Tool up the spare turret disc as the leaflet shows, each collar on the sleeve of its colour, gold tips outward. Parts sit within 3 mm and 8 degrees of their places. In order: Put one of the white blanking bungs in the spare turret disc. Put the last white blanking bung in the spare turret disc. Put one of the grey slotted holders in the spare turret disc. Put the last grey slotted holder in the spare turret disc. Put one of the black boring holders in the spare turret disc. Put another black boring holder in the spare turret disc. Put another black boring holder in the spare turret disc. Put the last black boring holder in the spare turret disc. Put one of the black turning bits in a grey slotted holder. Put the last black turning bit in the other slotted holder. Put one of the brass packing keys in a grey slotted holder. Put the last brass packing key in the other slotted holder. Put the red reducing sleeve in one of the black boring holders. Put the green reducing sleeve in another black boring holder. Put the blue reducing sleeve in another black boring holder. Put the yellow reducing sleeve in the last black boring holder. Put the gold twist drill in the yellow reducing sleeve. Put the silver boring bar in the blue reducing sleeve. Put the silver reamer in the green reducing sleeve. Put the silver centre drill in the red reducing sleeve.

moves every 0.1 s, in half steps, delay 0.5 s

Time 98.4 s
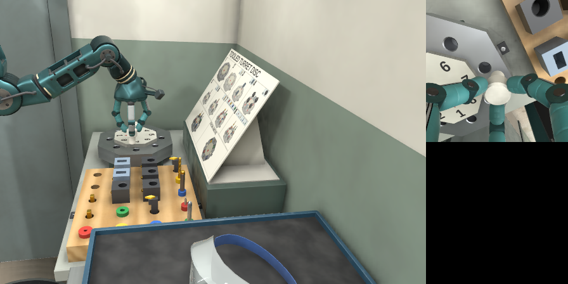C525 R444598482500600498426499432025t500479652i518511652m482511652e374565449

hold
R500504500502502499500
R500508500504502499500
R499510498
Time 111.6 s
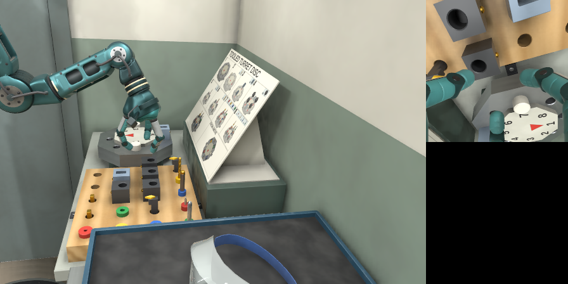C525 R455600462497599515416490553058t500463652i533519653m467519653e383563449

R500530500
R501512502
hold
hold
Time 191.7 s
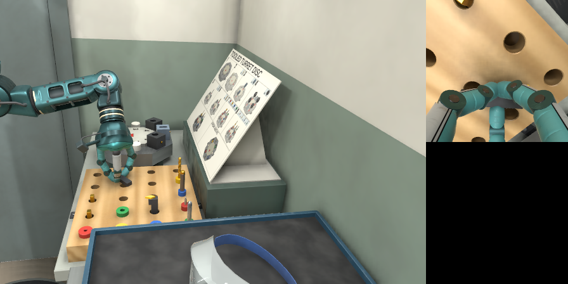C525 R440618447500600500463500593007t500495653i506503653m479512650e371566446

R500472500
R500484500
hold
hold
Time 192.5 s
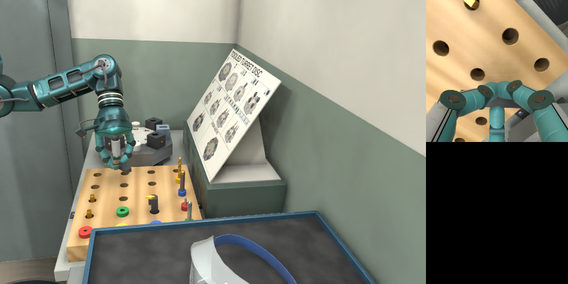C525 R440608447500600500463500593007t500495653i506503653m479512650e372565447

R485500494542524499500
R480500497543524501500
R476500498543526501500
R473502500542526503500
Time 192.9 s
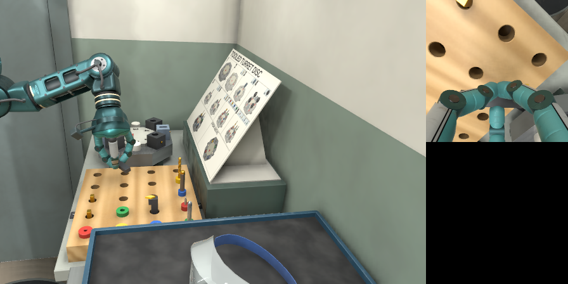C525 R440607447502599511469490595007t500495653i506503653m479512650e371566446

R471502504541526505500
R469502508542526506500
R470502510542526506500
R470502510540526507500
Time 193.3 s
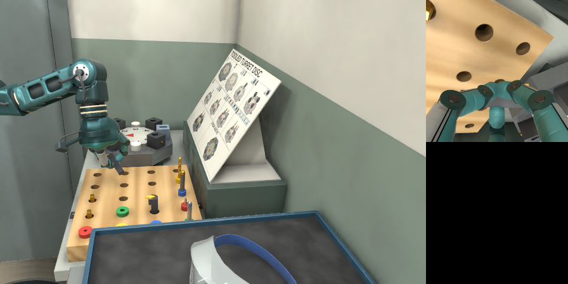C525 R436607447508591541486460591007t500495653i506503653m479512650e367566443

R470502513542526509500
R472502516542526509500
R475504516542526509500
R478504514540524510500
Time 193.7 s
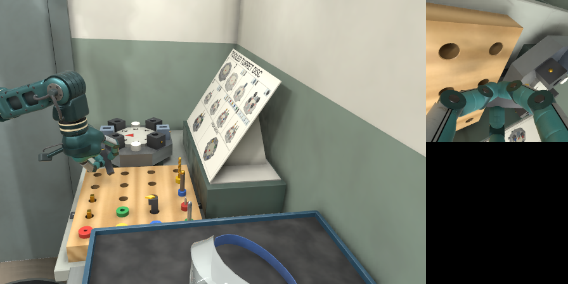C525 R431607449515576563503436577007t500495653i506503653m479512650e360567442

R483504510541524512500
R487502510541526512500
R490502507540526510500
R492504506540526510500
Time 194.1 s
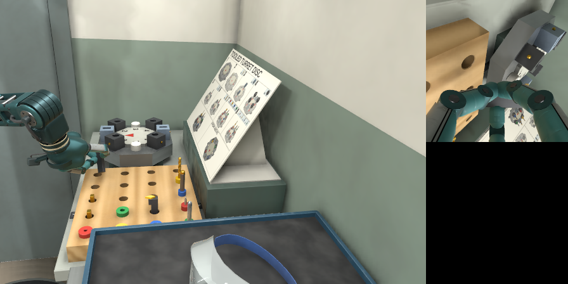C525 R424607453528552581521415547007t500495653i506503653m479512650e355567445

R498506501540526510500
R500506497539524509500
R502510496529518506500
R502514496518512504500
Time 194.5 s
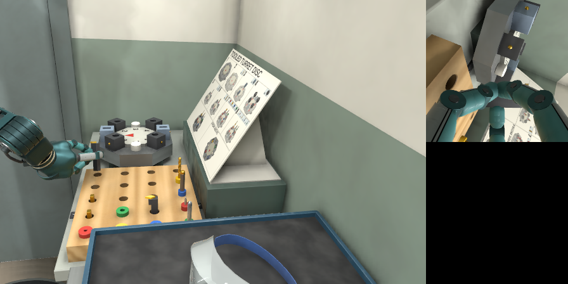C525 R421607455541528587534407513007t500495653i506503653m479512650e352566448

hold
R500502500
R500500500
hold
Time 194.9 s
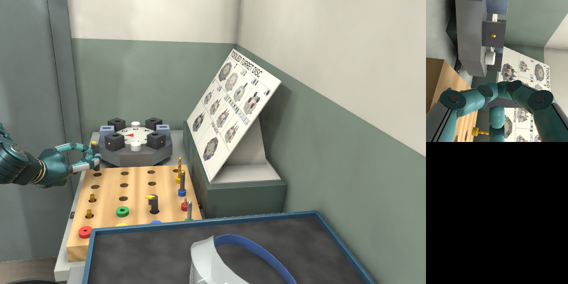C525 R421608455556505583539410479007t500495653i506503653m479512650e353566449

hold
R500504500
R499508498
R499508498
R500508500
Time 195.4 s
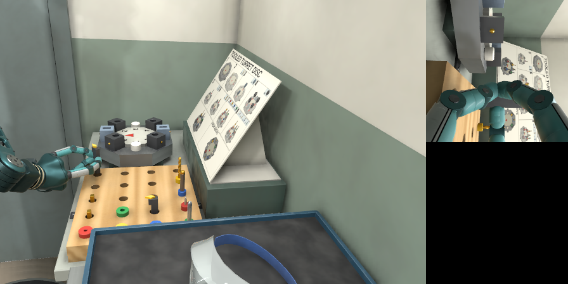C525 R422609455559502581539412473007t500495653i506503653m479512650e354566448

R500508500
R500510500
R500510500
R500508500
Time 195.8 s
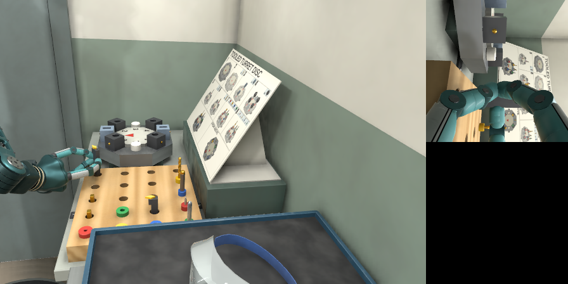C525 R422610455559502581539412473007t500495653i506503653m479512650e354566448

R500508500
R500508500
hold
hold
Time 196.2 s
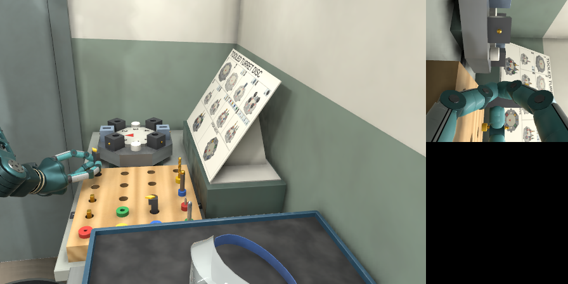C525 R422612455559502581539412473007t500495653i506503653m479512650e355566447

hold
Rm493504500
Rm495503498
Rm495503498
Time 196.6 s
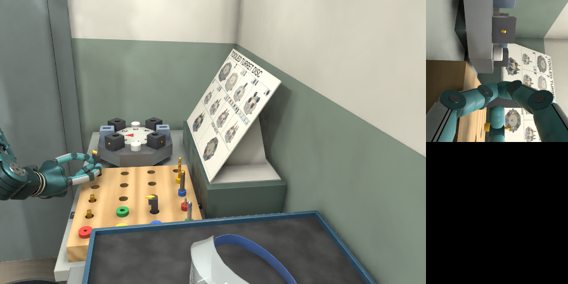C525 R422614455559502581539412473007t500495653i506503653m479512650e355566446

Rm495503498
R500500500m492504499
Rm489506502
hold
Rm495503502
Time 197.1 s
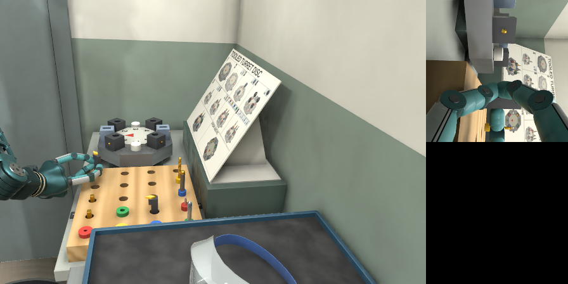C525 R422614455559502581539412473010t500495653i506503653m475514650e355566446

Rm497502502
Rm498501502
hold
Rm500500501
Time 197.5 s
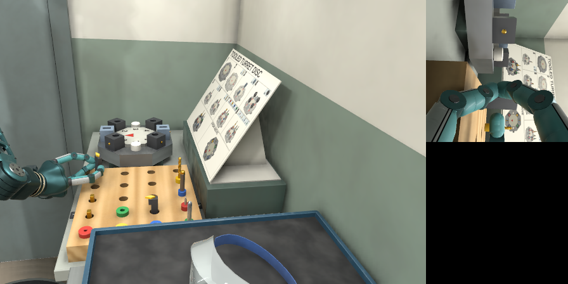C525 R422614455559502581539412473017t500495653i506503653m466520649e355566446

R499500498
R492500499
R482498496
R481496491
R485494486
R485494484
R487494482
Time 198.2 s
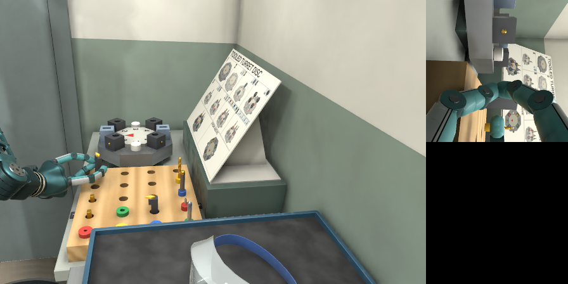C525 R422614455559502581539412473021t500495653i506503653m461522652e355566446

R488494484
R489496486
R493498490
hold
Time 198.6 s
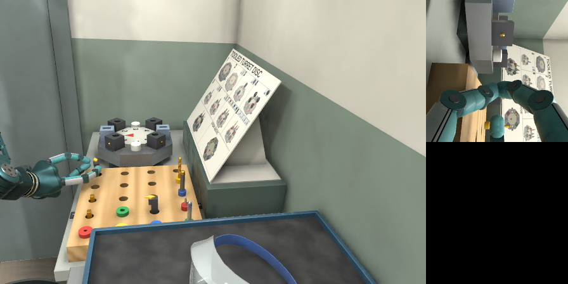C525 R418614453559502581539412473020t500495653i506503653m462522652e355566448

hold
hold
R503480500488494497500t500492498i504502497m521488500
R504462502471486494500t500483499i514508499m520489500
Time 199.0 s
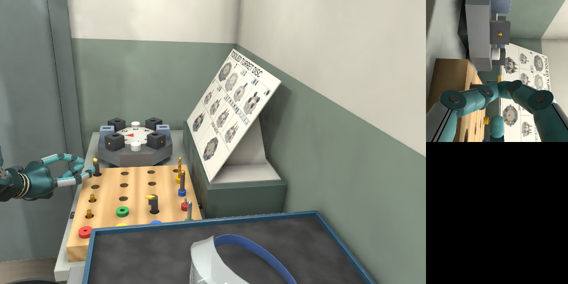C525 R415612450559502581539412473020t500495653i506503653m462522652e355566448

R502464506454474492500t500482500i514508500
R500474507441462491500
R504484505436454490500t500495501
R507490502436450490500
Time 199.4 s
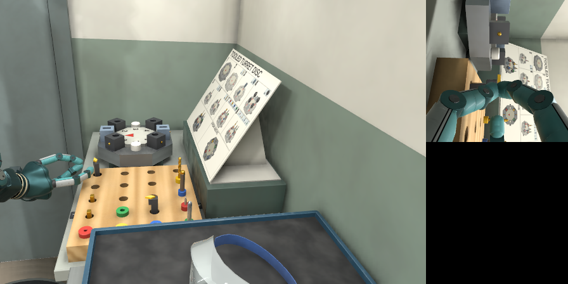C525 R415612449559502581539412473020t500495653i506503653m462522652e356566447

R515494496437452492500
R524496495437452489500t500501500
R530496500436450488500i499500500
R532496506436450488500
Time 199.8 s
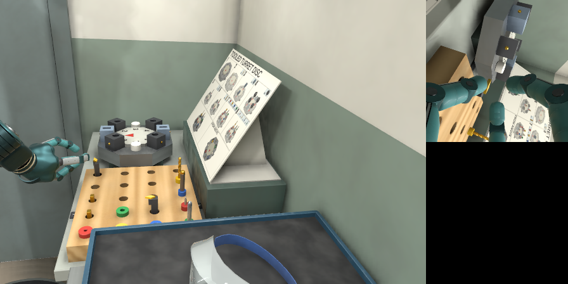C525 R415606450544527586537408511027t500478652i518510652m480511652e352566450

R531496512438450486500
R527498517439450488500
R522498523439450488500
R515498526443452490500
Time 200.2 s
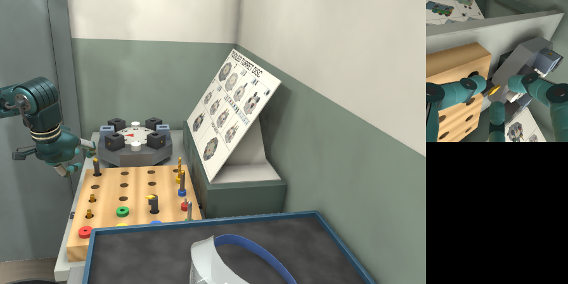C525 R418606449513570570513429569028t500477652i520511653m481511652e352566446

R507500522454460492500
R501504514468472494500
R499504506483486497500
hold
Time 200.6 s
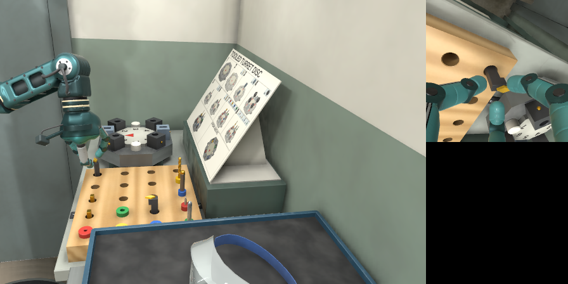C525 R424606451500595532477469592027t500478652i519511653m481511652e357567443

hold
hold
hold
R501514502
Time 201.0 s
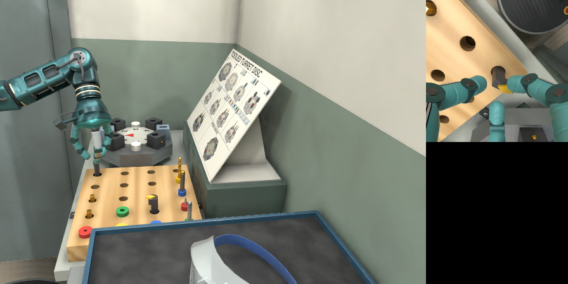C525 R425606454500600500452500588027t500478652i519511653m481511652e359567443

R501528502500498500500
R501534502
R501530502
R500518500
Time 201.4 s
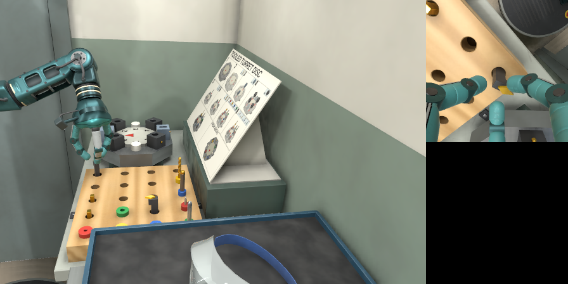C525 R425606454500600500452500588027t500478652i519511653m481511652e359567443

hold
hold
hold
hold
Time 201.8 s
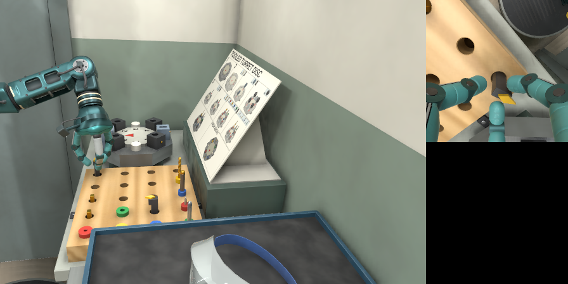C525 R425612454500600500451500587027t500478652i519511653m481511652e358567443

Rt500502500i497498500m502499500
Rt500505500i495497500m504498500
hold
Rt500505500i495497500m504498500
Rt500505500i495497500m504498500
Rt500505500i495497500m504498500
Rt500505500i498499499m504498500
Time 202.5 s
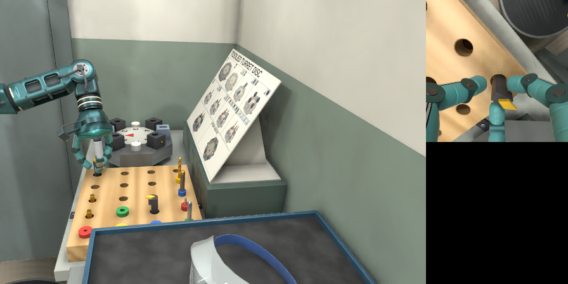C525 R425613454500600500451500587027t500478652i519511653m481511652e358567443

Rt500501499i497498498m502499499
Rt500504498i492495495m507496496
Rt500508495i485491491m513493492
R500496500t500511494i482490489m516491490
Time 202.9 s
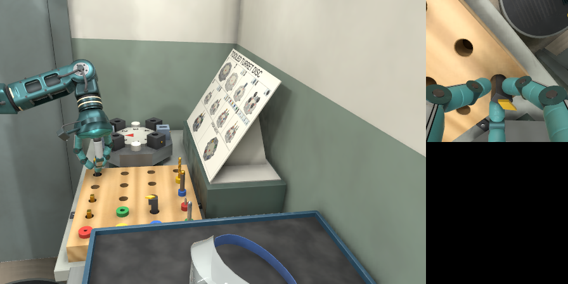C525 R425613454500600500451500587015t500484652i513508653m486508652e358567443

R500476500
R500456500
R501442502500498500500
R502432506500494500500
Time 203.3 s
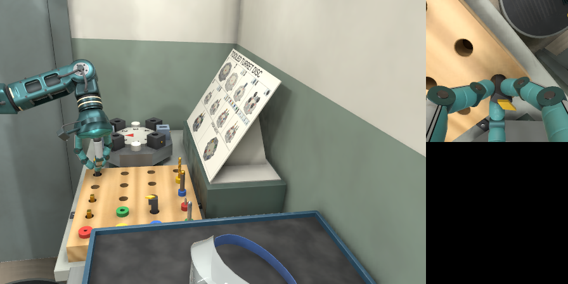C525 R425613454500600500451500587010t500488652i512507653m487507652e358567443

R511418524503482498500
R518408549504464495500
R511422579503442500500
R497446604500424507500
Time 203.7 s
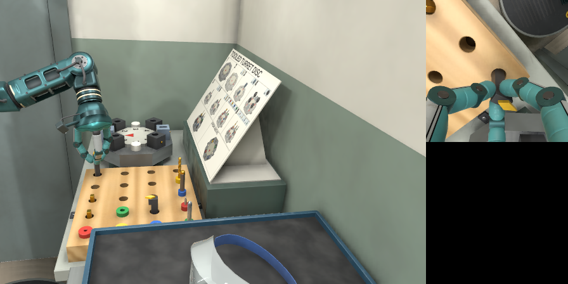C525 R425607454500600500451500587008t500489651i511506652m488507652e358567443

R484472616498416507500
R476490619498412504500
R467498617498412501500
R463502612499416498500
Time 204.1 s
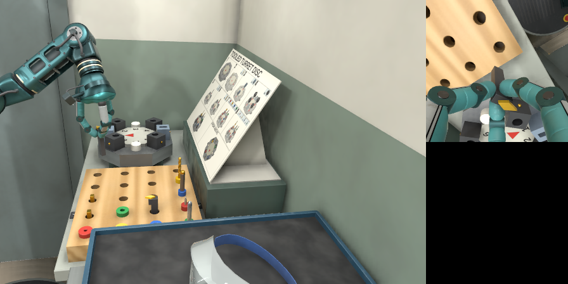C525 R428589462502600502434500576008t500490651i511506652m488507652e365566446

R469514585502436499500
R478524554502460499500
R488518524503480500500
R495508506503494500500
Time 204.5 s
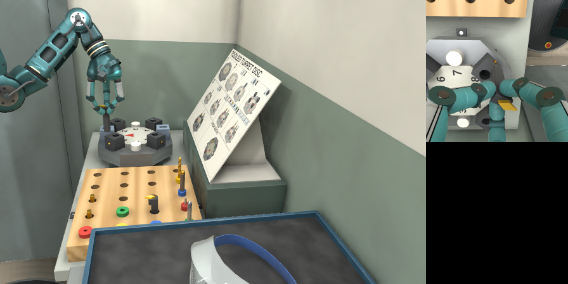C525 R426584484498600499405498530008t500490651i511506652m488507652e371565454

hold
hold
hold
R500502500501502502500
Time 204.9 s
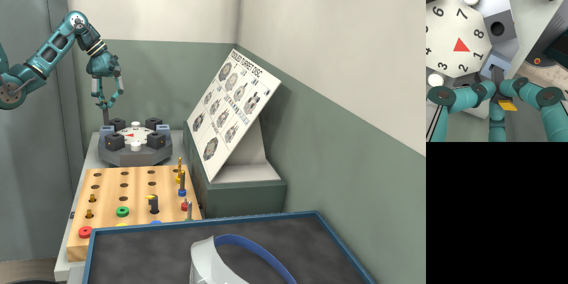C525 R419587503500600497402499480008t500490651i511506652m488507652e369565457

R502506499501504504500
R500508497
R500508500500502503500
R500510500
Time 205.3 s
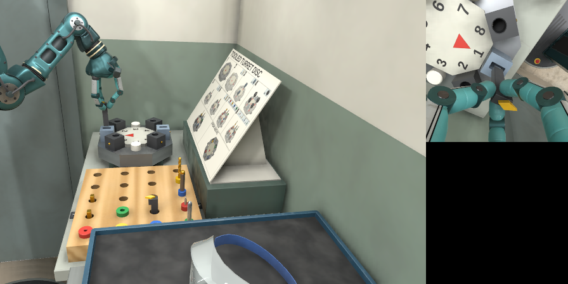C525 R419587503500600498402499479008t500490651i511506652m488507652e369565456

R500510500
R500510500t500508496i483491490m516492491
R500508500500500503500
R499508498
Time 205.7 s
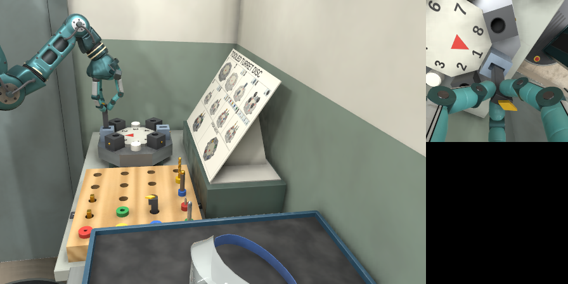C525 R419588503498600498402497481008t500490651i511506652m488507652e369565456

R500508500500500503500
R500508500500500503500
R500508500
R497510500498500501500i483492490m516492491
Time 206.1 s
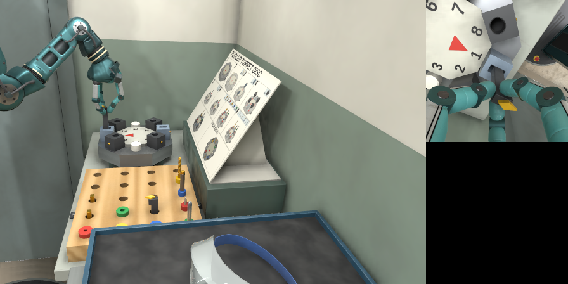C525 R419591503497600498402496481008t500489651i511506652m488507652e368565456

R497510500i483492490m516492490
R500508500i483492490m516492490
R500508500501500502500i483492490m516492490
R499510498i483492490m516492491
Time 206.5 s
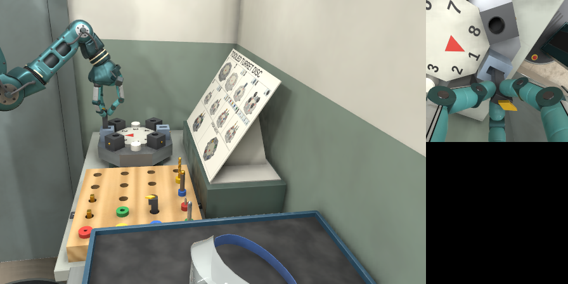C525 R419592503494600498402494482008t500489651i511506652m488507652e369565456

R499510498i483492490m516492491
Ri483492490m516492491
Ri483492490m516492491
Ri483492490m516492491
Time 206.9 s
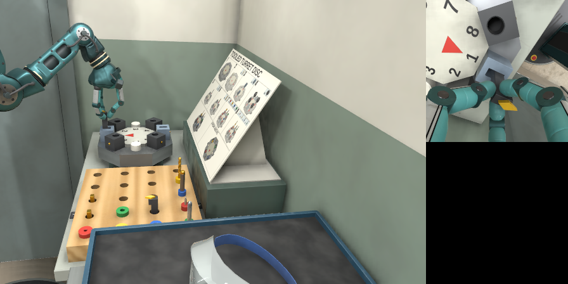C525 R419595503494600497402493482008t500489651i511506652m488507652e368565455

Ri483492490m516492491
Rt500506497i487494493m513494493
R500502500500498500500t500502499i495498498m504498498
Rt500499500i501500500m499500500
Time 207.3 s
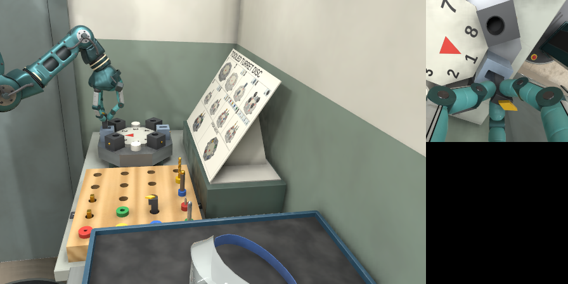C525 R419596503493600498402493482008t500489651i511506652m488507652e368565454

Rt500498500i501501500m499501500
R500498500t500498500i501501500m499501500
R500478500t500497500i502501500m498501500
R508456497500504500500t500494501i506503500m495503500
R538452484501526502500t500493501i506504500m495503500
R571460468502552506500t500494501i505503500
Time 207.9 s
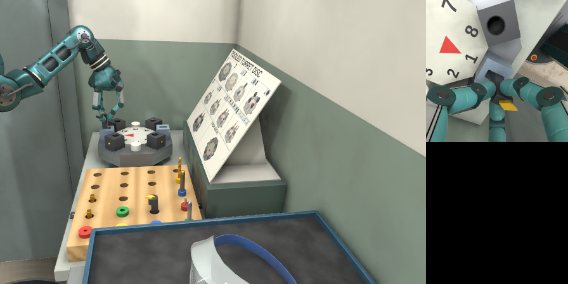C525 R419596503493600498402493481010t500489651i512507653m487508652e368565454

R595476450505572506500t500496501m499501501
R607492433504582505500
R605500420502584503500m501500500
R596500411501582502500t500499500
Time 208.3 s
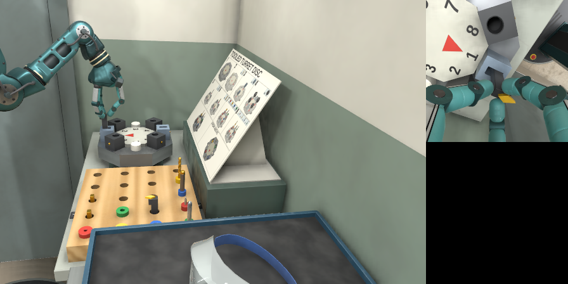C525 R419592503493600498402493482016t500485651i514508653m484509652e369565456

R587500403498578501500
R580500396497576500500
R572500392496572498500
R567500388495568496500
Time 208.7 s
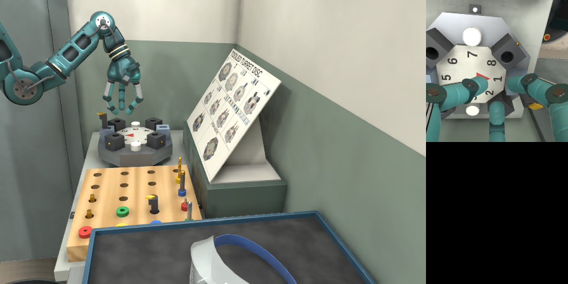C525 R435586494490599504403489523027t500479652i519511653m481511653e382561461

R560500386495562496500
R553502384492560496500
R540512379490560497500
R525526379490558500500
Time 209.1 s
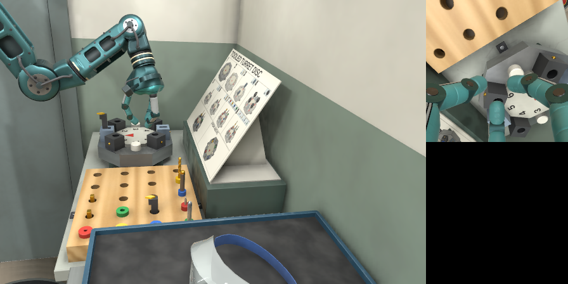C525 R457586471493599511439487578027t500478652i519511653m481511652e395557457

R510550388490554503500
R499570404491548504500
R497584435492532503500
R499586466493516500500
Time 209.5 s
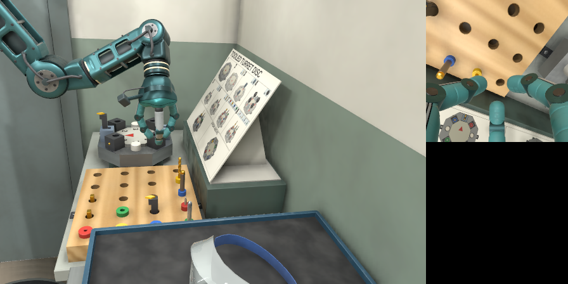C525 R470587446500600510483491598027t500478652i519511653m481511652e406552449

R499570488
R499548498
R500524503
hold
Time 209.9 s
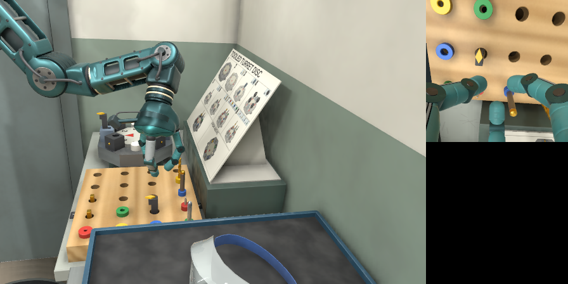C525 R472595424501600504520496598027t500478652i519511653m481511652e411549440

hold
hold
R500500500t500503500i497498500m502499500
Rt500505500i495497500m504498500
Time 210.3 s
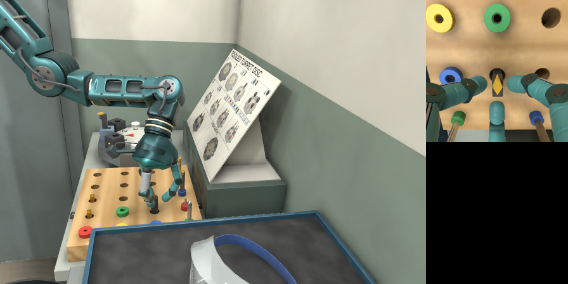C525 R472612416500600500531500595027t500478652i519511653m481511652e412548439

hold
Rt500505500i495497500m504498500
Rt500505500i495497500m504498500
Rt500505500i495497500m504498500
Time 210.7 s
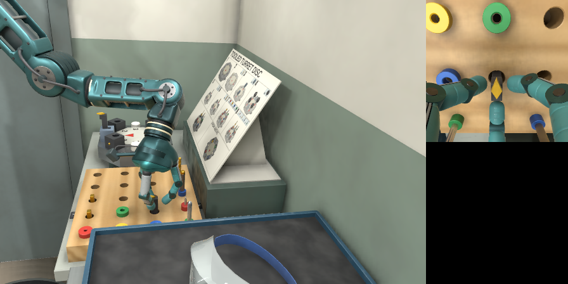C525 R472613417500600500531500595027t500478652i519511653m481511652e412548439

Rt500499500i499499499m504497500
Rt500499500m504497500
Rt500506497i492495496m505497497
Rt500512495i486492493m510494493
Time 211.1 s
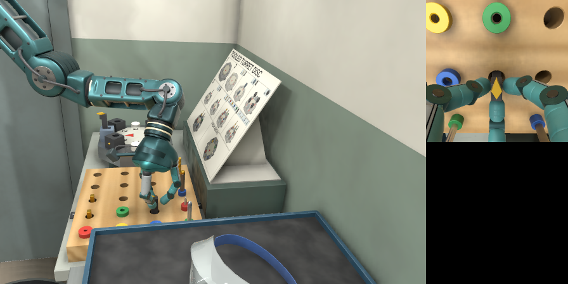C525 R472613417500600500531500595016t500484652i514508653m485508652e412548439

R500496500
R500478500
R500458500m508495495
R500444500
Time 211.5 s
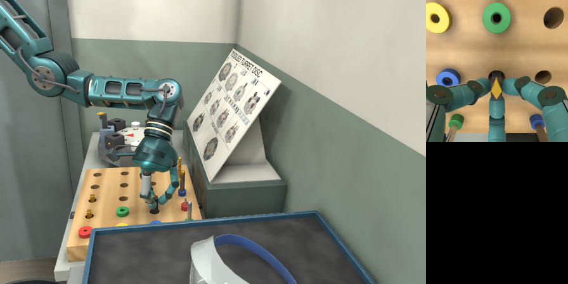C525 R472613417500600500531500595012t500484653i513508653m490506653e412548439

R504434502500502497500t500511495i487492493m508495495
R518422507500504490500t500512494i486491492m510494494
R532414513501504482500t500514493i484490490m511493493
R551416525505508469500i483490490m512493493
